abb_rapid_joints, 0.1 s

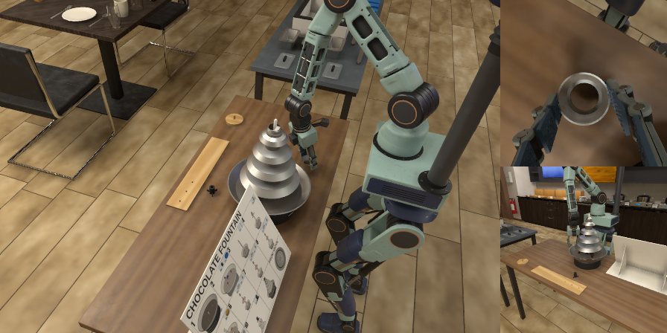R joints 24 46 20 133 -66 31 11, 301 -86 772, -21 -21 -95, -72 69 0, 57. Torso joints 375. Base. Camera 166 1033 1777, 22 -69 -69, -94 -34 4
MoveAbsJ [24.0,46.0,20.4,132.7,-65.6,31.5,10.6], vmax, fine, tool0;
g_MoveTo 56.7;
Set_torso [374.7];
Set_base [0.0,0.0,0.0];

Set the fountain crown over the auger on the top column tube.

MoveAbsJ [28.8,39.7,26.7,134.4,-58.6,36.0,4.0], vmax, fine, tool0;
g_MoveTo 50.9;
Set_base [-0.1,0.1,0.0];
